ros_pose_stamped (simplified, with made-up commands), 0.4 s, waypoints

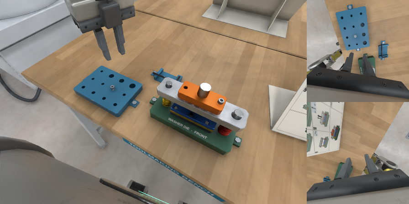R 280 -301 217, 1 0 -100, -91 -42 -1, 41. L 364 219 184, 0 -1 -100, 82 -57 1, 27. Base. Head 20 54. Camera 108 25 404, 55 20 -81, 34 -94 0
right_pose: {position: {x: 0.2796, y: -0.3006, z: 0.2169}, orientation: {x: -0.843, y: 0.538, z: -0.003, w: 0.002}}
right_gripper: {position: 0.0407}
left_pose: {position: {x: 0.3637, y: 0.2187, z: 0.1842}, orientation: {x: 0.885, y: 0.465, z: 0.000, w: 0.004}}
left_gripper: {position: 0.0271}
base: {forward: 0.0000, left: 0.0000, turn_left: 0.000}
head: {pan: 0.351, tilt: 0.949}

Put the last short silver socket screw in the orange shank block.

right_pose: {position: {x: 0.2796, y: -0.3004, z: 0.2167}, orientation: {x: -0.843, y: 0.538, z: -0.003, w: 0.001}}
right_gripper: {position: 0.0399}
left_pose: {position: {x: 0.3670, y: 0.2613, z: 0.0960}, orientation: {x: 0.800, y: 0.600, z: -0.001, w: 0.003}}
base: {forward: 0.0000, left: 0.0000, turn_left: -0.001}
head: {pan: 0.346, tilt: 0.947}
